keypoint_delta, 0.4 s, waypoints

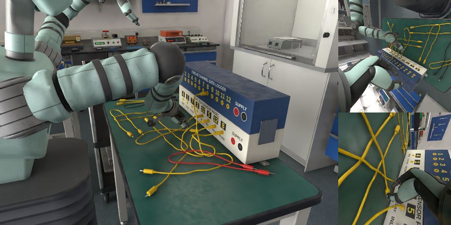R 67 431 868, 64 76 -5, 4 2 100, 8, tips 12 25 104, 13 54 105, 6 37 62. L -137 56 1102, 51 71 48, -31 -37 87, 8, tips 12 -25 104, 13 -54 105, 6 -37 63. Base. Camera 458, 0 39 92, 100 1 0

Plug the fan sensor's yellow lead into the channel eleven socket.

R517502504501500506500499497t500500500i499500500m500500500 L500500500498498503501502495t500501500i500500500m500500499 B500500500
